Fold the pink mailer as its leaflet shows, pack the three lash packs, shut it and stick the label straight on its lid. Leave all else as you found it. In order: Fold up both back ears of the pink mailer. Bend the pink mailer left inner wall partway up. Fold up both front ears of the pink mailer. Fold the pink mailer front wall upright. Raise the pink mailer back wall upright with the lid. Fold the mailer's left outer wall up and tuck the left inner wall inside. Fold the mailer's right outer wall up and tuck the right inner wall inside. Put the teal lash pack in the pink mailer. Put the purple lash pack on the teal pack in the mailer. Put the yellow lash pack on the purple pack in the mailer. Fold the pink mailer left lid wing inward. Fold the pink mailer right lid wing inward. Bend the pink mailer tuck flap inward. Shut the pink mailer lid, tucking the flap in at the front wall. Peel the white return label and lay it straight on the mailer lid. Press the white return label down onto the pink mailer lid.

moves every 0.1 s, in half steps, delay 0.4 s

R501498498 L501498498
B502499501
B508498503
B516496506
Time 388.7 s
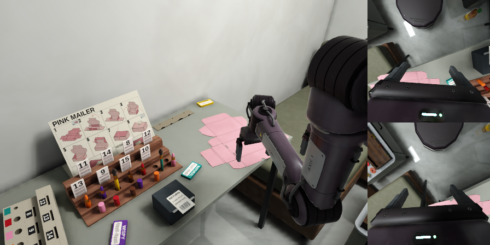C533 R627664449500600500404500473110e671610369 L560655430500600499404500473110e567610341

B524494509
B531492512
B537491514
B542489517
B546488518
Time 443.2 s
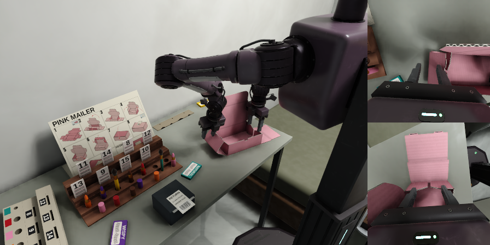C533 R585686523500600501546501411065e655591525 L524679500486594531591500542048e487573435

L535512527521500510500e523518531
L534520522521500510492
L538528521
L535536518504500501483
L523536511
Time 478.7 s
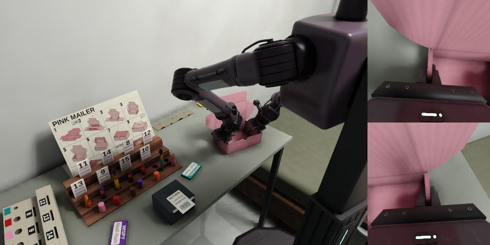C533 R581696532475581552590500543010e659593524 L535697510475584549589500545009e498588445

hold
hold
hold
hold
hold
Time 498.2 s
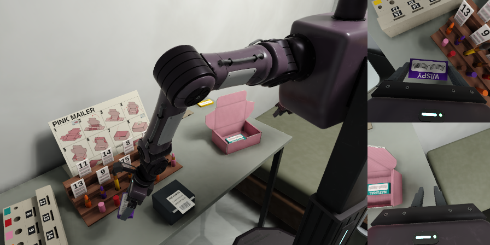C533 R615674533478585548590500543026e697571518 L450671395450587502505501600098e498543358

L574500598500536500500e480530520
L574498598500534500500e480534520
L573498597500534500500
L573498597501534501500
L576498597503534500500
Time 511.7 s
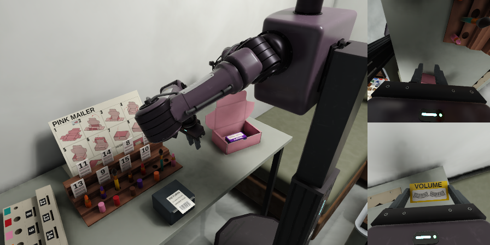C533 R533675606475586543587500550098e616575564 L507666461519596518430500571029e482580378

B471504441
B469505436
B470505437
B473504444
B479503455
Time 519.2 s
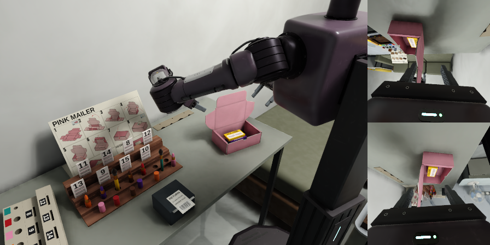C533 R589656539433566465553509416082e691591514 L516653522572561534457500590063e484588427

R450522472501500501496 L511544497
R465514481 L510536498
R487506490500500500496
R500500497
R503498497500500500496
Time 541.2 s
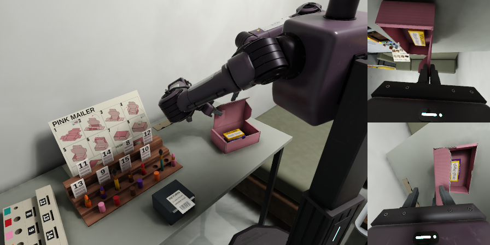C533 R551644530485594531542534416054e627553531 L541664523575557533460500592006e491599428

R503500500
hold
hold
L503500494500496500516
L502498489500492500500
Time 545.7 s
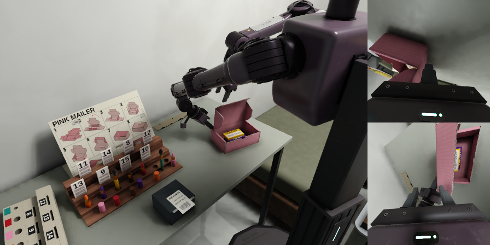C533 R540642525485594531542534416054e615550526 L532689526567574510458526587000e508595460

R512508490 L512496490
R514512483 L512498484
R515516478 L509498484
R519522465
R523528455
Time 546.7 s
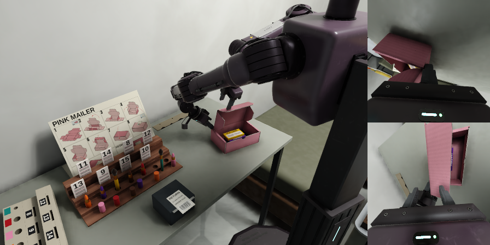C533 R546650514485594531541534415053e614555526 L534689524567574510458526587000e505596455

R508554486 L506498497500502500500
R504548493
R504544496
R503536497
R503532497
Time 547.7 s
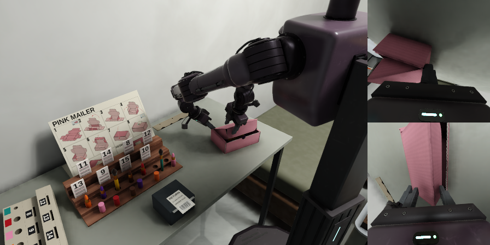C533 R551676503486594530542533415054e610570522 L534689524567574510458526587000e505596456

R504508496501500501500
R507506493
R508508488
R507514487e494504495
R507518487
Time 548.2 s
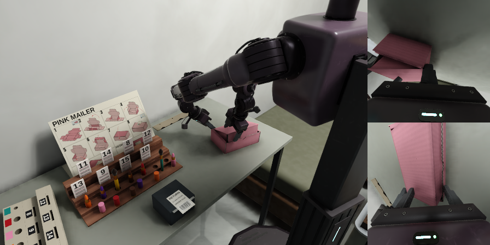C533 R552681502485594531541534415078e610574520 L534689524567574510458526587000e505596456

R507522490
R507526490
R505524491
R504522493
hold
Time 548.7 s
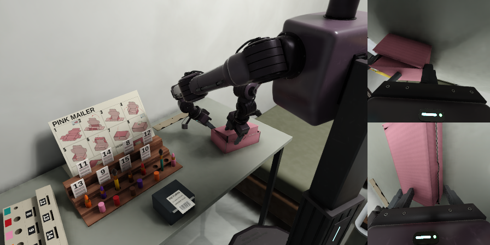C533 R553684500485594532541535416078e608575519 L534689524567574510458526587000e505596456

R504504496 L504496496
hold
hold
R504462496 L486456498
R507424498496500499496 L470420494501500501538
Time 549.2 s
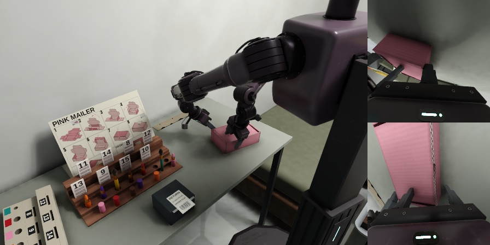C533 R553689499485594532541535416078e608579518 L534689524567574510458526587000e505596456

R513422518492500503500e538446541 L465422473503498503500
R524442533485498508500e568448553 L470446444504496504500
R533462550476496513500e605454561 L473468414509494505500
R539474561471496516496 L479484395512494508500
R544478567469496518500 L480492385512494508500
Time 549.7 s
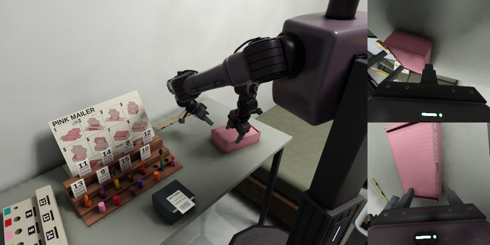C533 R554677500484594529541533415078e612572523 L528677521566574511457525587000e496593447

R544480567469496518496 L480492385511494505500
R542480567469496518500 L477494385511492505500
R542482567469496518496e598486501 L475494386513492507500
R543480568469496518500 L475494386512494508500
R543480568469496518496 L478494386510494507500
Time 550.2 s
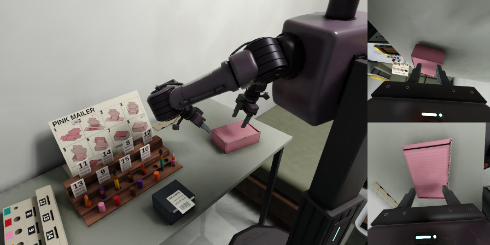C533 R563670515472596506540518410066e638563534 L522672497560577521451515586038e484590417

R544480567469498518500 L478494386511492505500
R541480561471498516496 L477494387513492507500
R527486536482498510500 L477492387512494508500
R509494511494498503496 L477492387510494507500
R501498499500500500500 L475494386511492505500e516428483
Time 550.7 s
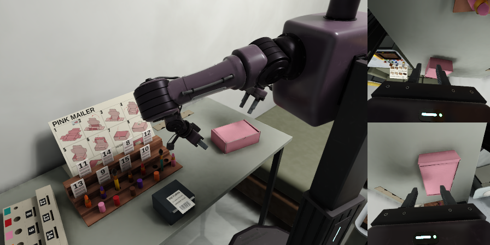C533 R575664535455586476542496409058e667561534 L514671462552578535444501583038e481565382

R500500497500500500496 L474494385513492507500e518444484
R503500497500500500500 L474494388513492510500e514456491
R503500497500500500496 L476494389512492508500
R503500500 L477494393512492508500
R503500500500500500496 L477496399512492508500
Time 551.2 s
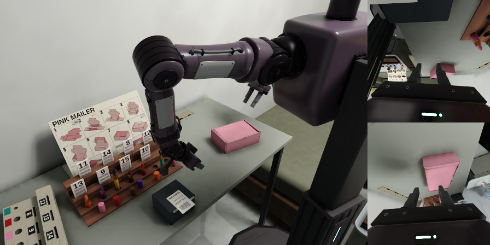C533 R578662540451581468544491410046e669561533 L507669431544577546439488579038e486541375

L482508414510494507500
R501498499500500500496 L488520434509494505500
L493516461
R501498499500500500496 L497508483503498503500
R503500500
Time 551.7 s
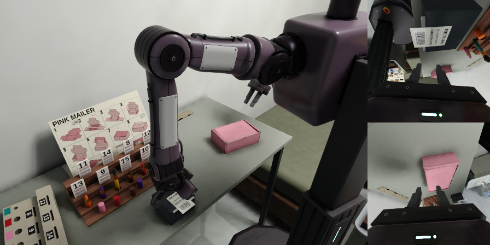C533 R578663540451581468544491410038e669561533 L501668405536575556436477573038e487537375

R503500500501500501496
hold
R504498498500500500496
hold
R501498499500500500496
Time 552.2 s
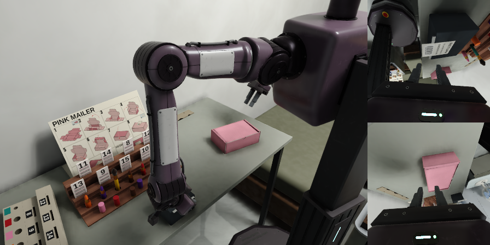C533 R578663540452582468544491410026e668561533 L499671398533574559435472571038e486544374

hold
R500500500500500500496 L500500503
L500502503
hold
hold
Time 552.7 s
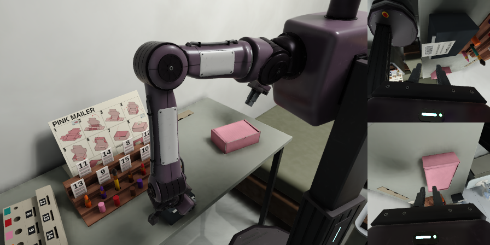C533 R578662540452582468544491410018e669561533 L499671398533574559435472571038e486544374

R503498497
L501500499
R503498500500500500497 L499520499500502500500
L496544499500504500500
L496546499
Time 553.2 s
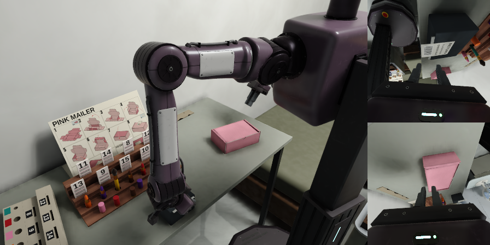C533 R578663540452582468544491410014e668561533 L499672398533574559435472571038e486544374

L499536499
L499518501
L497502506
L497490506
L497482506
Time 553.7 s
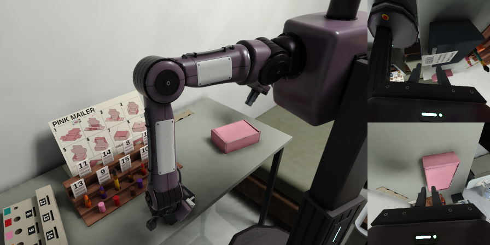C533 R578663540452582468544491410011e668561533 L497681398534574559436472572038e484554375

L492480512
L489482514501500501497
L497486506500500500497
L504492496500500500497
L507496493500500500497
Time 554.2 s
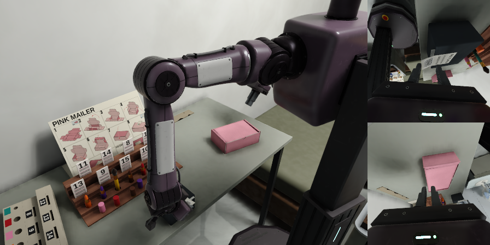C533 R578662540452582468544491410011e668561533 L496679400534574558436472572038e484551375

L506498497500500500497
L504498498
L501498499500500500497
L501498499
L503498500500500500497
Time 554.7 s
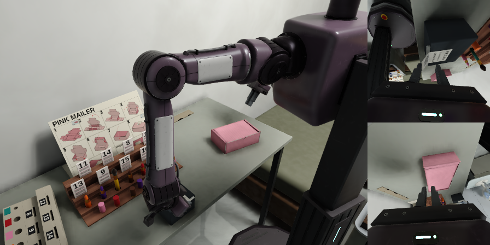C533 R578663540452582468544491410011e668561533 L496677400534574558436473572032e485549375

hold
L501500499501500501497
hold
L503498500500500500497
L503498500
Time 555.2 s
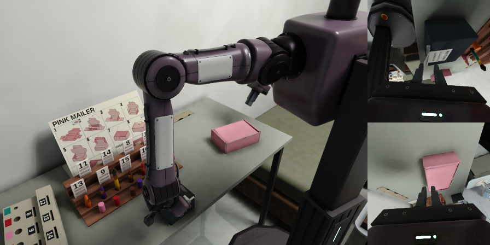C533 R578663540452582468544491410011e668561533 L496677400534574558436473572026e485549375

L503498500500500500497
hold
L501498499500500500497
hold
L501500499500500500497
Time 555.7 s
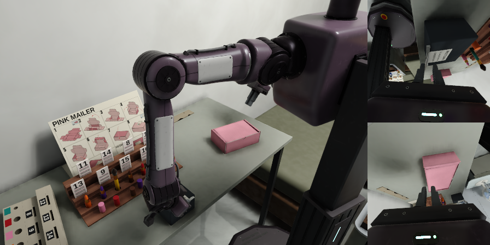C533 R578663540452582468544491410011e668561533 L496677400534574559436472572017e485549375

hold
L504498498500500500497
hold
L503498500500500500497
hold
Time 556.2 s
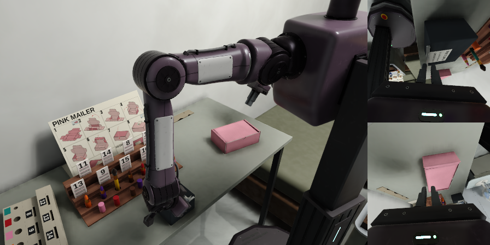C533 R578663540452582468544491410011e668561533 L495677400534574559436473572011e485549375

hold
hold
L496484507
L489468514
L484458520
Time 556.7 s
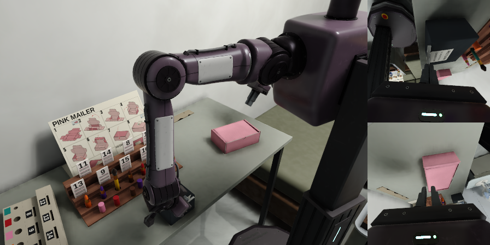C533 R578662540452582468544491410011e668561533 L496677400534574558436473572000e485549374

L488456519
L486450517
R504498498 L488446516501500501500
L501446520
R504498498 L517450532503502503500
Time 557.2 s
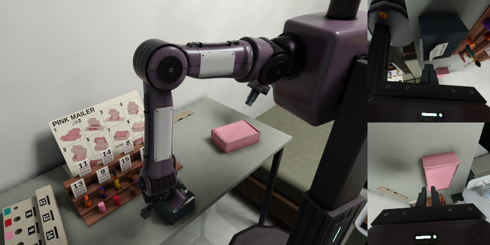C533 R578663540452582468544491410011e668561533 L493669404534574558436473572000e486541374

L537470554509504505500
L555492573513506507500
L562504583514506508500
L562508586513506510500
L565508586513506510500
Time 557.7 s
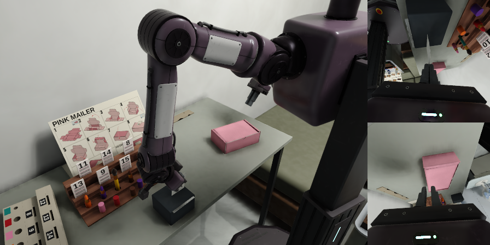C533 R578662540452582468544491410011e668561533 L494657412533573560438469572000e490529375

R504498498 L568508586513506510500
L565508586513506510500
R504500498 L565506586513506510500
L565506586514506508500
L565508586514506508500
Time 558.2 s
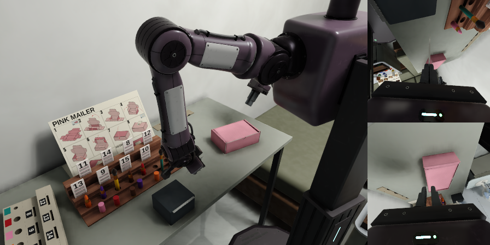C533 R578662540452582468544491410011e669561533 L511659436531567567445455570000e487537375

L563508584513506510500
L563506584513506510500
R504498498 L565506586513506510500
L565508586513506510500
L565508583513506510500
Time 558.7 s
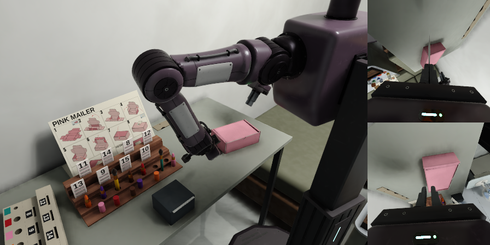C533 R578663540452582468544491410011e669561533 L529662460530561573453442567000e483556377

L563506584513504510500e509592549
L563506584513504510500
L563508584513506510500
L565508583514506508500
R503498497500498500500 L565506583514506508500
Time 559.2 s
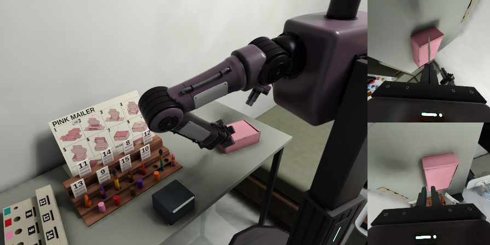C533 R579663540452582468544491410011e669561533 L544664482529555578461432562000e483576383

L560506579512506508500
L554506571510504507500
L537504546509502505500
R501498499 L516500518
L503498503
